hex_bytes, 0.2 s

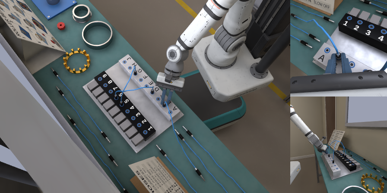R 109 1124 446, -17 75 -63, -96 0 27, 12. Base. Camera 1195, 2 92 39, 100 -2 0

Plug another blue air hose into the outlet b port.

800800800800800800FF0800800800
